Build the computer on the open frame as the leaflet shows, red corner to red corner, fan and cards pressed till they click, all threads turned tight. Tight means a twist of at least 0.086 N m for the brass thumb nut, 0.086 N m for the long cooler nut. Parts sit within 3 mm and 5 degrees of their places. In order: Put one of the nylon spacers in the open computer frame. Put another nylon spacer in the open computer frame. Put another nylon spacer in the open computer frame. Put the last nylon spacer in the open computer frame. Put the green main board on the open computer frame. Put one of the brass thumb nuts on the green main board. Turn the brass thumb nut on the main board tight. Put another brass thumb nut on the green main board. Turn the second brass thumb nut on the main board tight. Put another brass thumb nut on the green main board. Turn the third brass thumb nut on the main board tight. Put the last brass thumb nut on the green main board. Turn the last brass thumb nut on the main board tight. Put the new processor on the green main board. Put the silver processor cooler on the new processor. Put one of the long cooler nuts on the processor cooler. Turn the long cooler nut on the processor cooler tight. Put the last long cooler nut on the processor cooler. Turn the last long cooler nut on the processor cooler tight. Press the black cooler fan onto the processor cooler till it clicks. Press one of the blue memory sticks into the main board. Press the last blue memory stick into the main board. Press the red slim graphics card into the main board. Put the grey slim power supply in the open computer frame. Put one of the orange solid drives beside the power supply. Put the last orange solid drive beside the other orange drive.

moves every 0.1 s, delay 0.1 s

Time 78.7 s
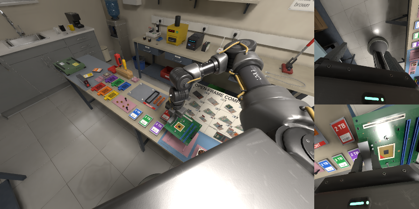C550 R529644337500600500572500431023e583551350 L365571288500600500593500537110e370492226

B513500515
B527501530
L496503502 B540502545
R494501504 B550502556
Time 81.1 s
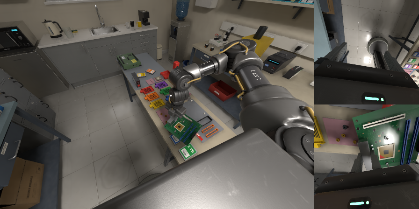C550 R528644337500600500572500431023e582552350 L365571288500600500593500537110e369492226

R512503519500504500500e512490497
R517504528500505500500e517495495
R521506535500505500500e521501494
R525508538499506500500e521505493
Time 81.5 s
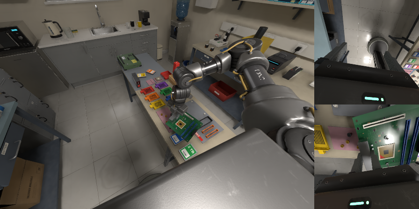C550 R533646345500600501569501428023e588550349 L365572288500600500593500537110e370492226

R525506543500507500500e521504494
R525508542500507499500e515508496
R524508542500507499500e509507498
R524509540500507499500e504505499
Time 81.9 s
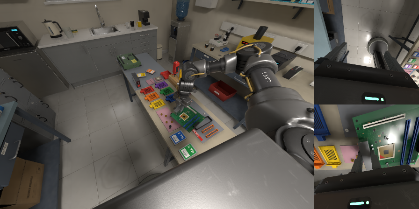C550 R544650362500600500562500421023e595553346 L365572288500600500593500537110e370492226

R524509539500507500500e501504500 Le500500500
R523510538500506500500
R521513534500506499500
R518517531500505499500
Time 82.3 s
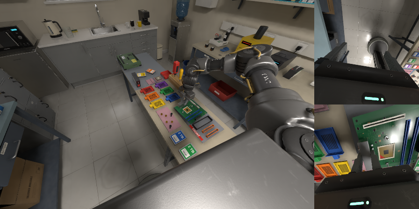C550 R554654379499600499554500416023e596555345 L365571288500600500593500537110e370492226

R513517524501504499500
R510517517501503499500
R506513510500502500500
R503509505
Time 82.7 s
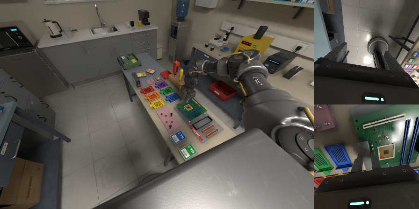C550 R561661390500600500548500412023e592560347 L365571288500600500593500537110e370492225

hold
R500500499
hold
hold
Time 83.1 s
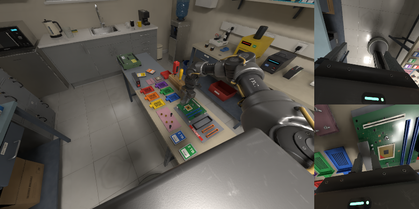C550 R562664391500600500548500412023e590562347 L365571288500600500593500537110e370492226

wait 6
R500499499
R500499497
R500499496
hold
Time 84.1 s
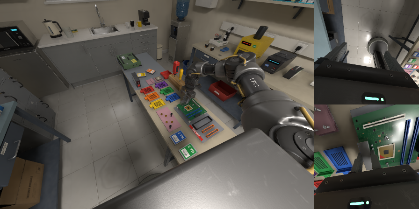C550 R562664390500600500548500412023e591562347 L365571288500600500593500537110e370492226

hold
R500501499
R500503499
R500504499
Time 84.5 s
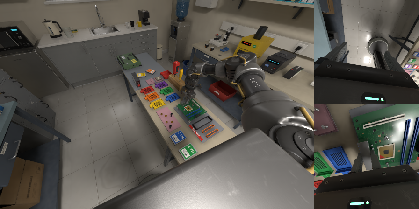C550 R562665390500600500548500412023e591562347 L365571288500600500593500537110e370492226

R500503500
R500503500
R500504499
R500504499
